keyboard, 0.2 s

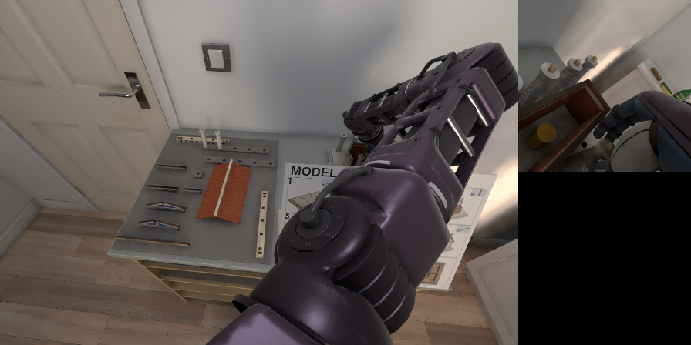R 362 521 488, 8 99 -6, 99 -7 15, 23, tips 12 22 105, 20 57 106, 5 57 106, -9 34 55, -18 33 50. Base. Head -56 50. Camera 615, 0 77 64, 100 0 0

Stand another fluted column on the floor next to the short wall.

> r4
